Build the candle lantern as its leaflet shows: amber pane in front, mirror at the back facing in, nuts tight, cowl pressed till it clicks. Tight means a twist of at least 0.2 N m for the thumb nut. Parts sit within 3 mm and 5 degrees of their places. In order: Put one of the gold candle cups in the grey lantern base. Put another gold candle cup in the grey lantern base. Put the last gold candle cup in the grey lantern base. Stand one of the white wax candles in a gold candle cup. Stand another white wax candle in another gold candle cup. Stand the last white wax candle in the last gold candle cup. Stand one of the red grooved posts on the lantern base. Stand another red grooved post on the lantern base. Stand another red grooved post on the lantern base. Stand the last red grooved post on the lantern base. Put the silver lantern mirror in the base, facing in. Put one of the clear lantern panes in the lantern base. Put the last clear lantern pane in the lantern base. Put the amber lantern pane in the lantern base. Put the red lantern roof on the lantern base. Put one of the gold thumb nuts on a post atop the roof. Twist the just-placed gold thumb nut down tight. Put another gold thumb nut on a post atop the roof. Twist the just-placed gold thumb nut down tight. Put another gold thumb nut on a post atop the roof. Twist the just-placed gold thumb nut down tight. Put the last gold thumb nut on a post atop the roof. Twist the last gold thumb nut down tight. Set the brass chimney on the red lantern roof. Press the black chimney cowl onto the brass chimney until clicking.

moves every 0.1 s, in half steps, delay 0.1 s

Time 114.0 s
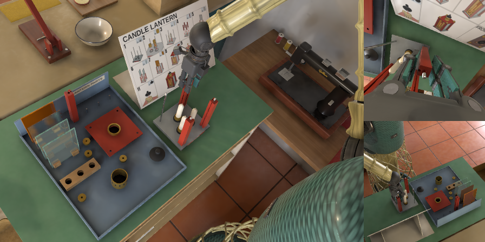C558 R542727426500600500571500571033e629587433

R490416498500496500500e538478487
R469420490500486500500e516482487
R440438483500474498500e479492493
R417462479500466498500e447506497
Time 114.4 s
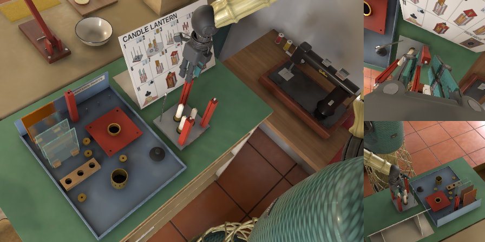C558 R539711425500600500567500574033e636582430

R406486479500460500500e429518503
R404498478500458500500e420524505
R405500476500458500500e417526502
R403502474500458500500e420528499
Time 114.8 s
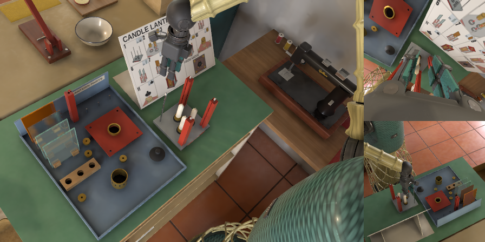C558 R519706421501600500543499590033e621585430

R403502474500458502503e422532497
R403500476500458502500e423532495
R404500478500458502500e421534493
R405502476500458502500e422536489
